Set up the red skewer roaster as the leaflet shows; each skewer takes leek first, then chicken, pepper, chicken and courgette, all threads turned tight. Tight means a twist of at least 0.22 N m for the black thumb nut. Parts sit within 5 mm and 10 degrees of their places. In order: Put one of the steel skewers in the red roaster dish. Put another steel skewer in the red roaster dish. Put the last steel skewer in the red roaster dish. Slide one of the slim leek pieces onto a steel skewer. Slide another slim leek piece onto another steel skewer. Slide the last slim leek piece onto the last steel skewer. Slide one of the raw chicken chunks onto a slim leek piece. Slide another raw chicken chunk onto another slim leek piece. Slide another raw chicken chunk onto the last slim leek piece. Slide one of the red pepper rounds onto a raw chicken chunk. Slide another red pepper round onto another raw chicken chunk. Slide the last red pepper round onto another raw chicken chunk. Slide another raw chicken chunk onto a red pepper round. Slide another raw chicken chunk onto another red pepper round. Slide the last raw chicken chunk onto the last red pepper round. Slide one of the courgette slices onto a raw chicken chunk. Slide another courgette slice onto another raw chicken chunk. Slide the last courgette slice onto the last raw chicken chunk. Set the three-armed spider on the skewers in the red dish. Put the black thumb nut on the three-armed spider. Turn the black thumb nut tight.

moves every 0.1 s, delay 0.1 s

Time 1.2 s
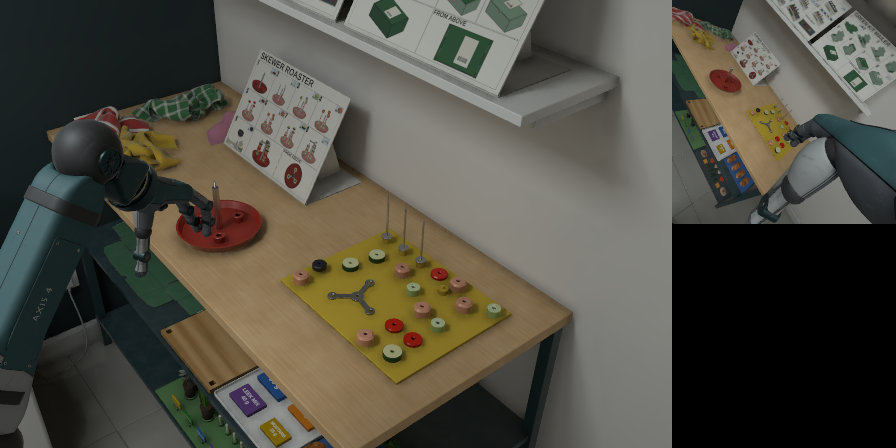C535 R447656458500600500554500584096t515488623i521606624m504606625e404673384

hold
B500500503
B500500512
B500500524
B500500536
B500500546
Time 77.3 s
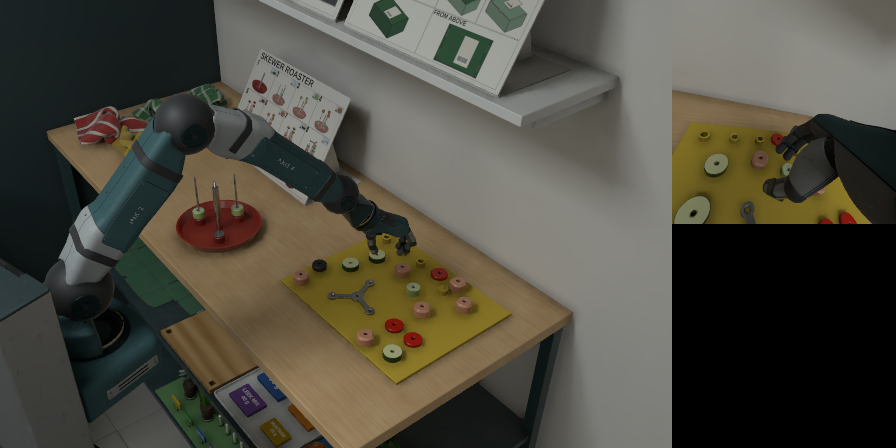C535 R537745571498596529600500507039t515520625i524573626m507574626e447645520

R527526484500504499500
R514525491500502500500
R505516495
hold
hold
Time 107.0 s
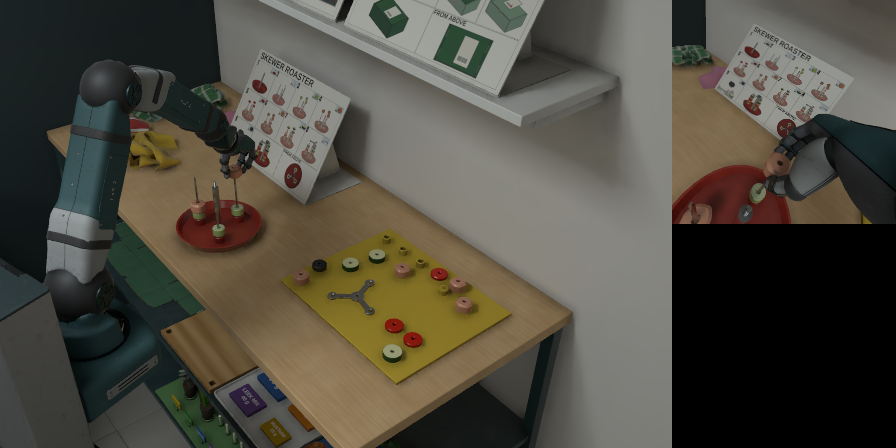C535 R443735638479596520568500574029t515524624i524568625m506568625e411634537

R500539500t499507498i499496499m500497499
R500542500
R500536500
R500526499t500505499i499497499m500498499
R500513499t500502500i500499500m500499500
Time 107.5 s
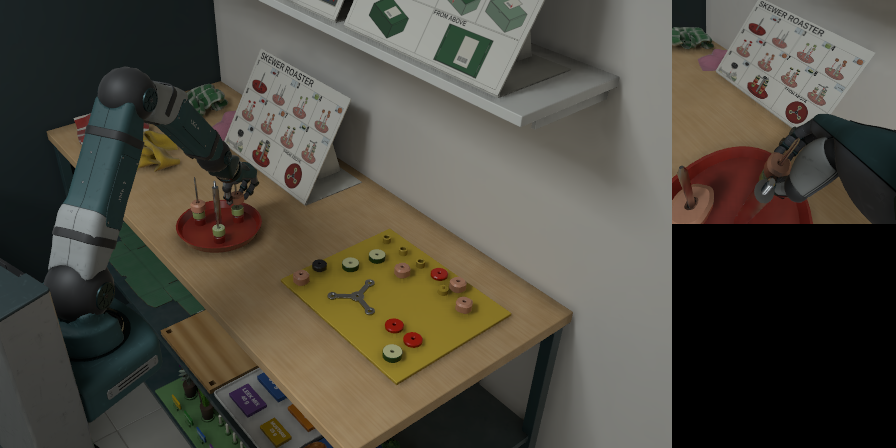C535 R442753638479596520568500574029t514524624i524568625m506568625e414641545

Rt500499500i500501500m500501500
Rt501497500i500503500m500503500
Rt501495500i500505500m500505500
Rt501493500i500508500m500509500
Rt500495500m500507500
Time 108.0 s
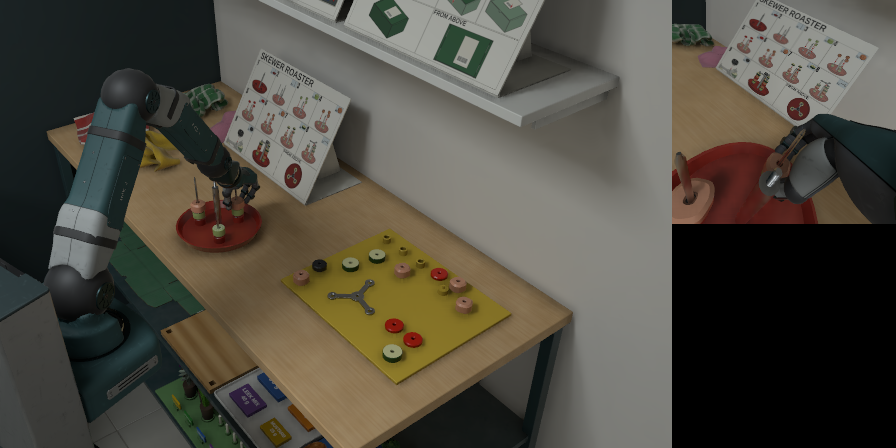C535 R442755638479596520568500574038t515520624i524572625m506572625e415642547

hold
Rt500499500m500501500
hold
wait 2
R500487500
R500472500
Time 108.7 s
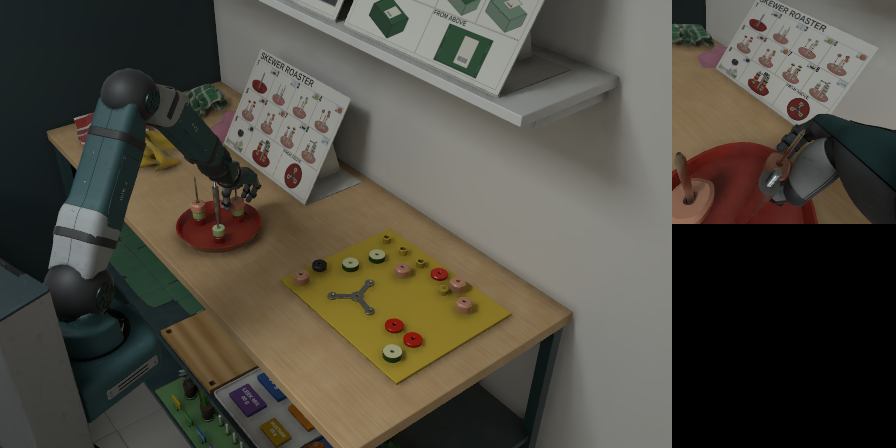C535 R442755638479596520568500574047t515516624i524577625m506578625e415642547

R500458500
R501450499
R505448493500502500500
R511452485500503500500
R520470472500506500500
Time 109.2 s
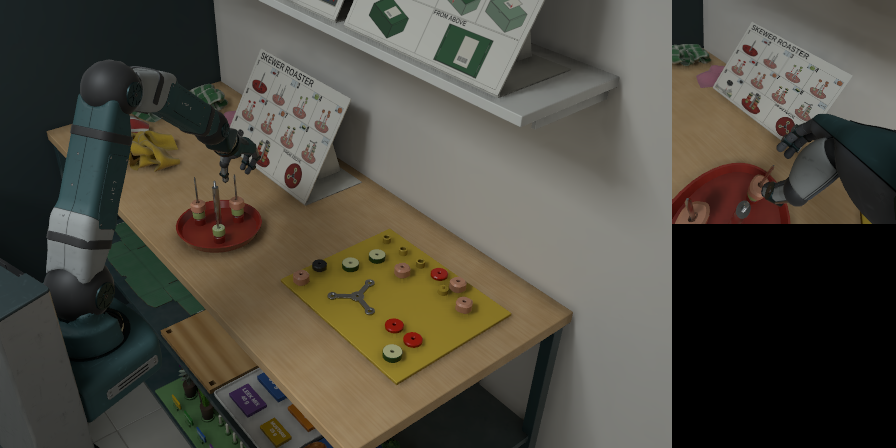C535 R444731636479596521569499573047t515516624i524577625m506578625e411633536

R529489462499508500500
R535502457499510500500
R537506457500511500500
R541508460500512500500
R545509464499512500500
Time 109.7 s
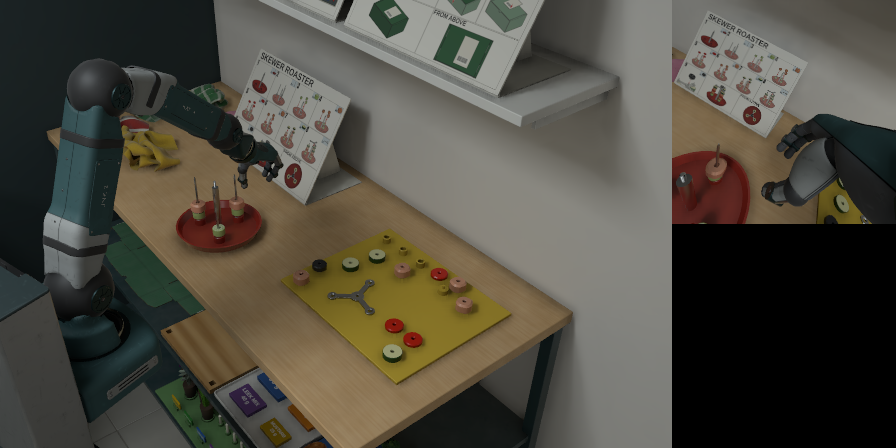C535 R462728614483595525581499558047t515516624i524577625m506578625e411627521

R549510468499512500500
R551510469499512500500
R552509470499511499500
R552508471500511499500
R552509471500511499500
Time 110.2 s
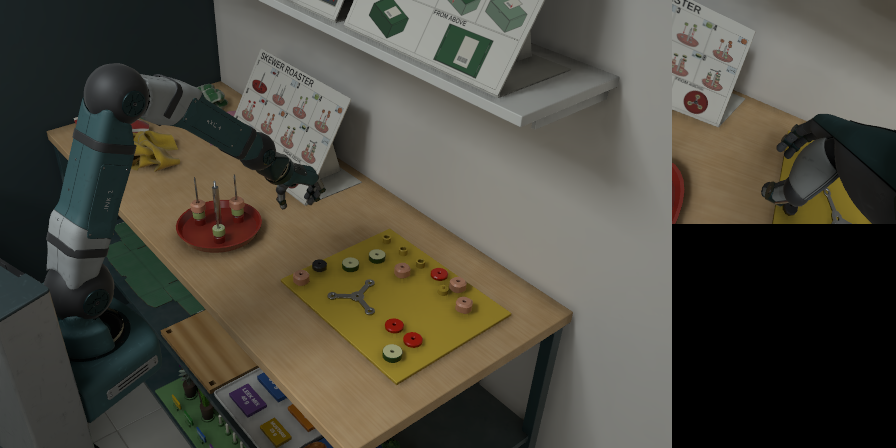C535 R487732599488596527591500540047t515516624i524577625m506578625e420629520

R552509470500511500500
R552509470500511500500
R552509470500510500500
R551508470500510499500
R551508470500510499500
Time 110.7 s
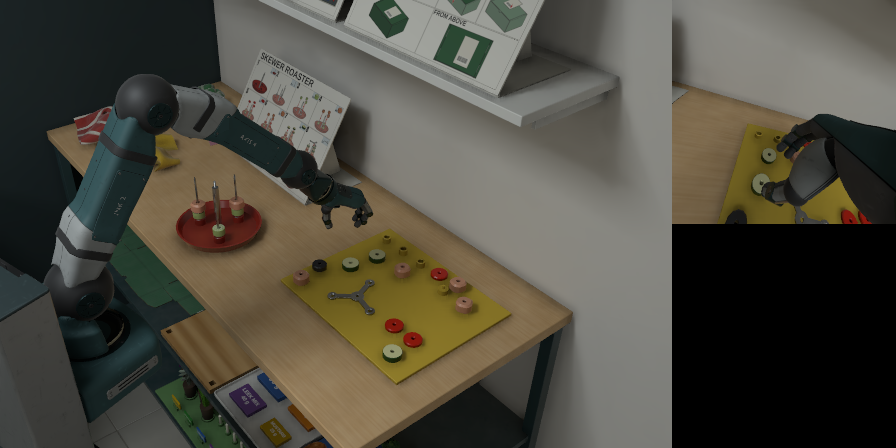C535 R513737585493596529598500522047t515516624i524577625m506578625e432634520

R551509470500509499500
R551509470500509499500
R551509470500509500500
R551508471500508500500
R550509471500508499500
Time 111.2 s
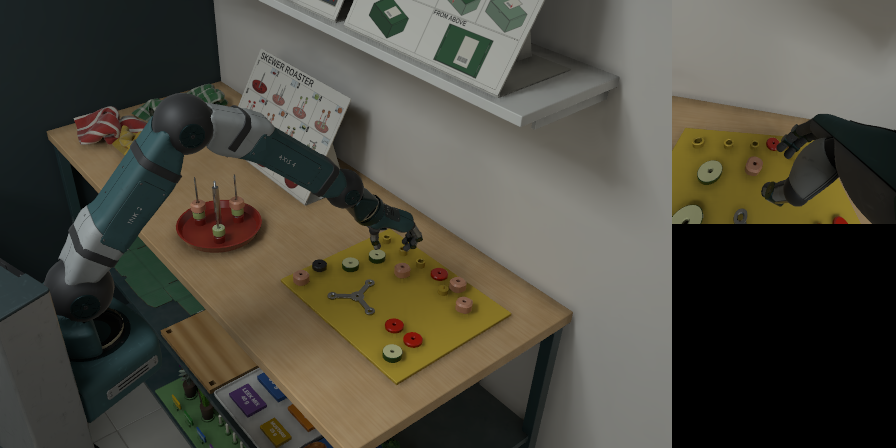C535 R537741572497596529600501507047t515516624i524577625m506578625e443641519

R550509471500508499500
R550509470500507499500
R549509471500507499500
R546514473500506499500
R540520477500505499500
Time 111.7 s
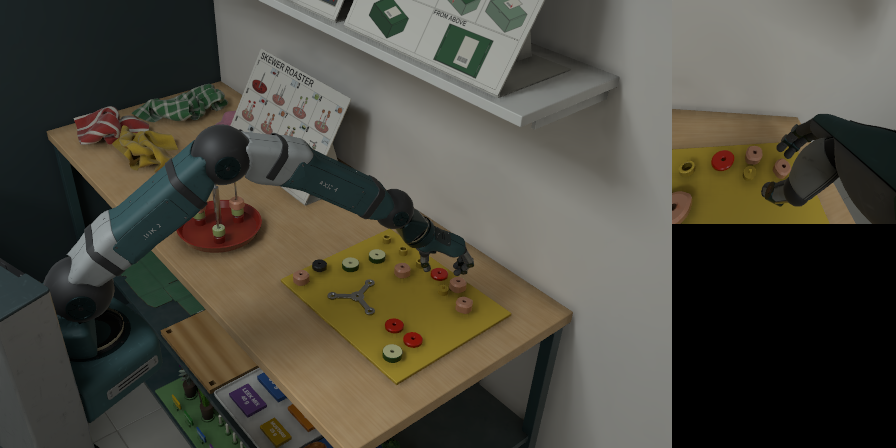C535 R565746556502596529600500493047t515516624i524577625m506578625e460657516

R527525484500504499500
R513524492
R504515496
hold
R500501500
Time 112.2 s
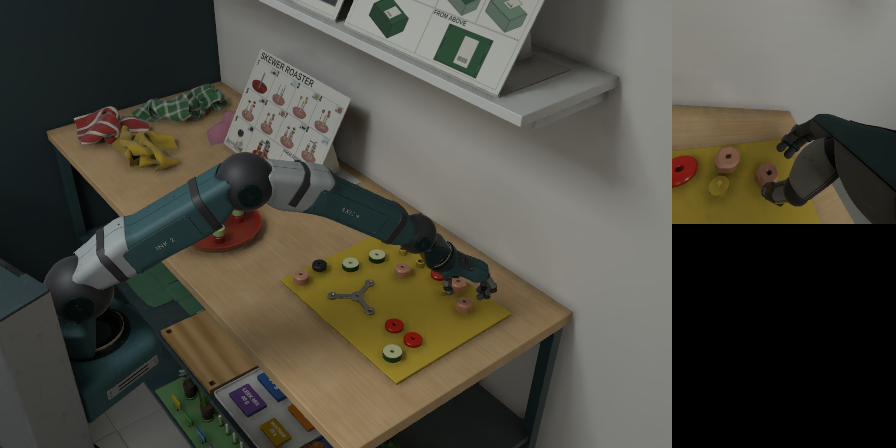C535 R572755552503596529599500490047t515516624i524577625m506578625e466665515

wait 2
R500500500
R500505501
R501515504
R501522505500499500500
R501523503
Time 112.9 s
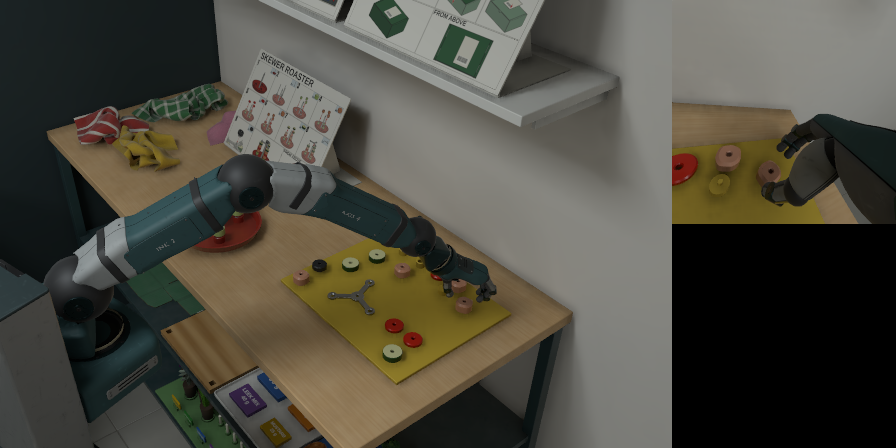C535 R573760553503596529600500490047t515516624i524577625m506578625e468669516

R500517500
hold
hold
hold
R500500500t500505500i500495500m500495500
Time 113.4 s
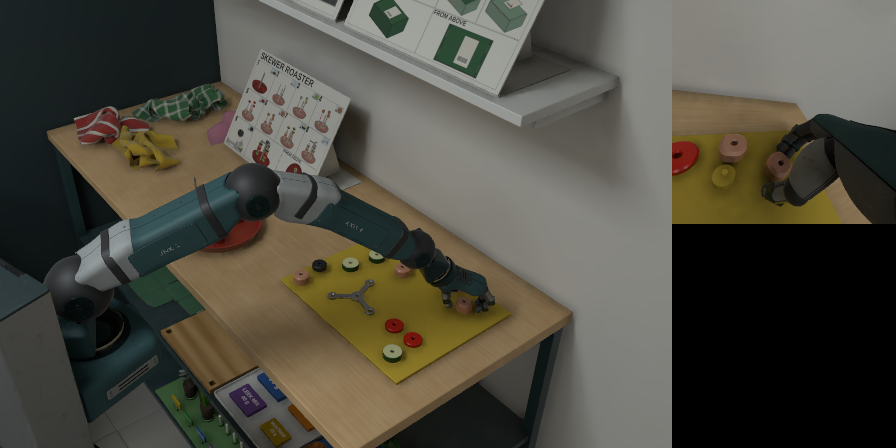C535 R573765553503596529600500491047t515516624i524577625m506578625e469671516

hold
Rt500505500i500495500m500495500
Rt500504500i500495500m500495500
Rt500504500i500495500m500495500
Rt500504500i500495500m500495500
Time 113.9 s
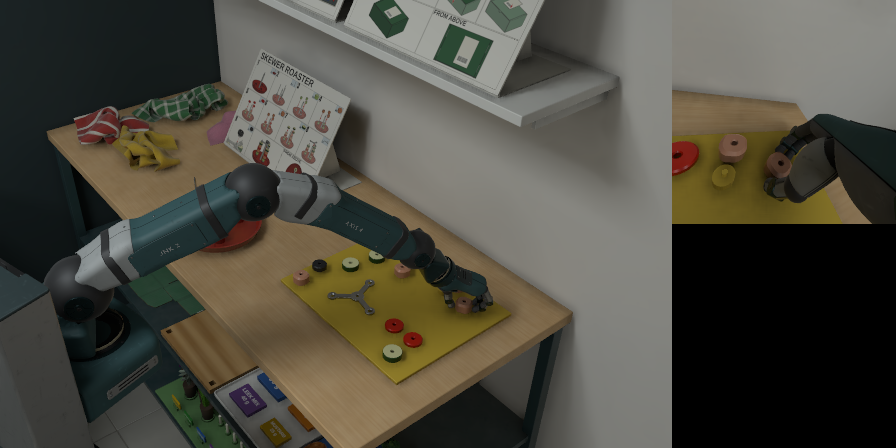C535 R573765553503596529600500491033t515522624i524570625m506570625e469671516

Rt500501500i500495500m500495500
Rt500502499i500499499m500499499
Rt501507498i499499499m500498498
Rm500499499
Rt501507499i500498500m500497499
Ri500497500
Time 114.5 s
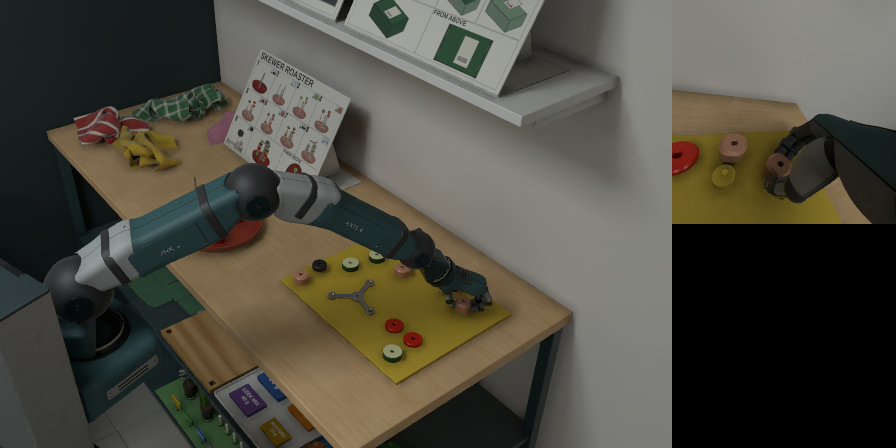C535 R573765553503596529600500491030t515524624i523568625m506568625e469671516

hold
Rt500505499
hold
R500495500
R500487500
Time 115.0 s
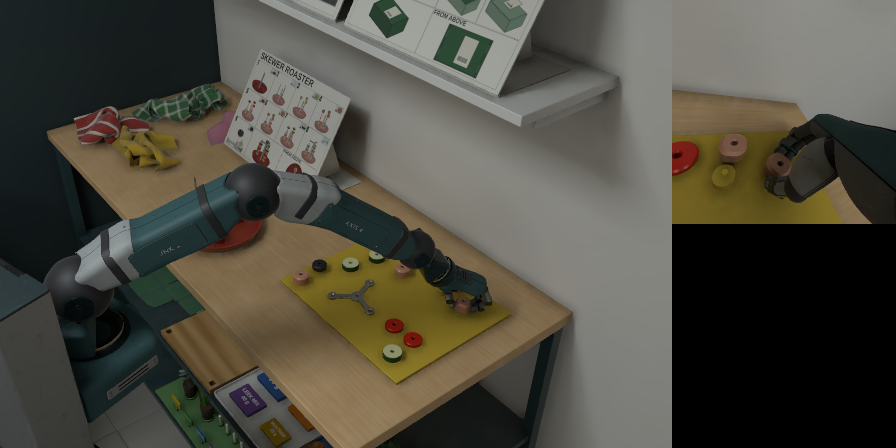C535 R573765553503596529600500491029t515524624i524568625m507568625e469671516

R498476501
R493465503
R483462509500498500500
R470468516500496500500
R459477523500494501500
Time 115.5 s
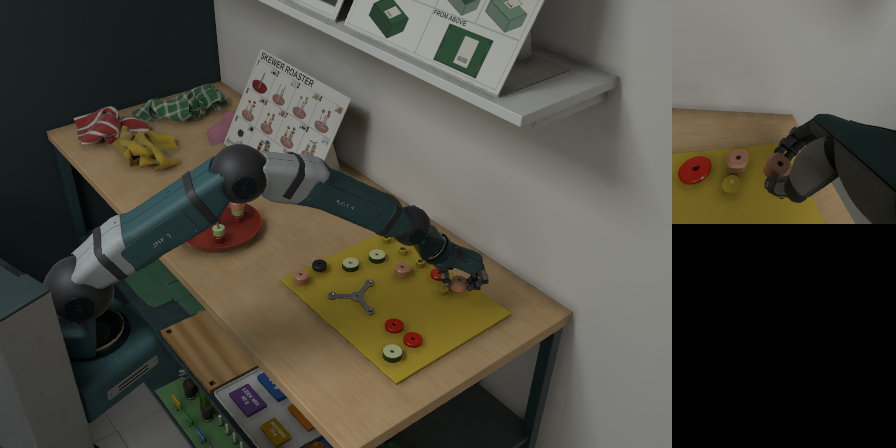C535 R566749557503595530600499493029t515524624i524568625m507568625e461658516

R453484526500493501500
R451488527500493501500
R451490527500493501500
R451490528500492501500
R450490529500492501500
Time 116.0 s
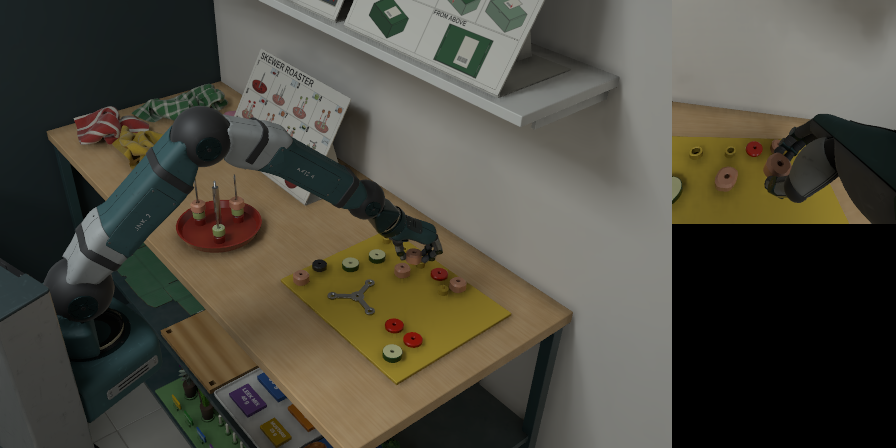C535 R541742570499596530600499506029t515524624i524568625m507568625e447644519

R450490529500491501500
R450490529500491500500
R451490529500491500500
R450490529500491501500
R450490529500490501500
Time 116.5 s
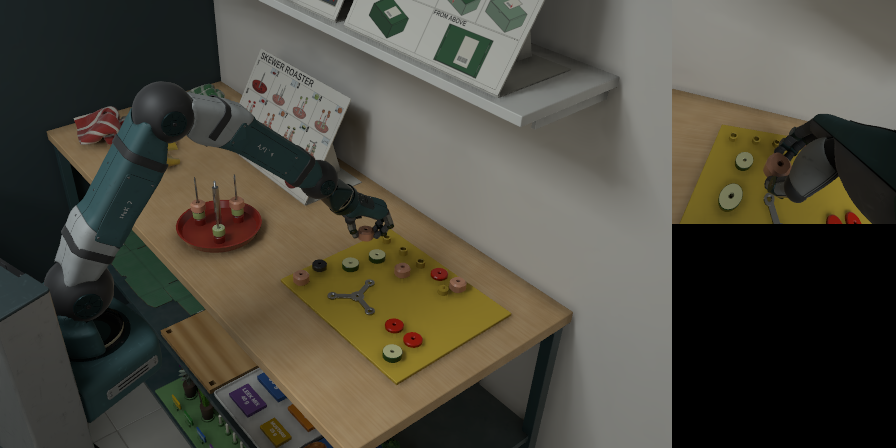C535 R518737582495596529598499520029t515524624i524568625m507568625e435636520

R450490529500490501500
R450490529500490501500
R450489529500489501500
R449489529500489501500
R449490529500489501500
